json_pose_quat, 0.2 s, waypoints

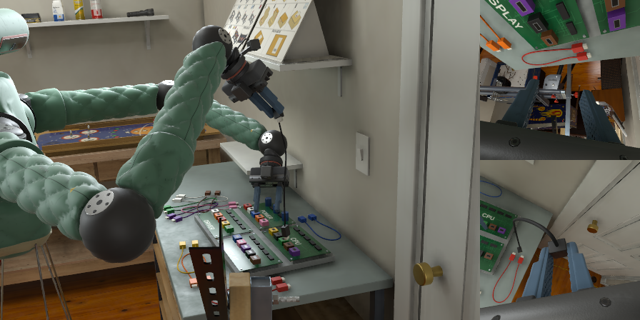R 712 -391 500, 66 -2 -75, 46 -78 42, 19. L 762 -171 172, -35 -60 -72, 82 -57 7, 51. Base. Camera 262 -1561 745, 28 92 -28, 95 -31 -5
{"right": {"position": [0.712, -0.391, 0.500], "rotation": [0.124, 0.884, 0.304, 0.331], "gripper": 0.019}, "left": {"position": [0.762, -0.171, 0.172], "rotation": [0.200, 0.827, 0.421, -0.315], "gripper": 0.051}, "base": [0.000, 0.000, 0.000]}

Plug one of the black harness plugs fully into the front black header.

{"right": {"position": [0.701, -0.390, 0.501], "rotation": [0.114, 0.892, 0.283, 0.333], "gripper": 0.000}, "left": {"position": [0.763, -0.193, 0.172], "rotation": [0.195, 0.809, 0.448, -0.326]}}
